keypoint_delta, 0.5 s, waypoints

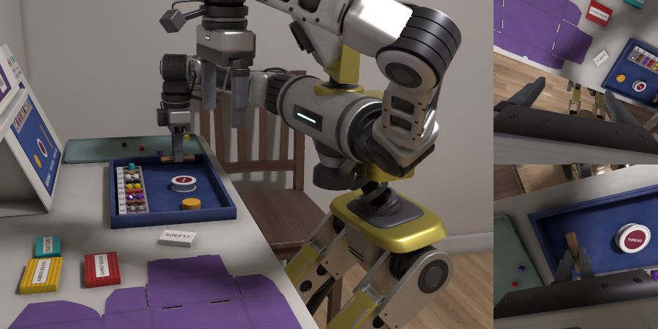R -155 411 1245, 0 100 1, 26 1 -96, 13. L -31 194 810, 0 100 0, -40 0 92, 110. Base. Camera 456, 1 33 95, 100 -2 0

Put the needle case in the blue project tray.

R501513499504501487495501513 L500500500 B500500500
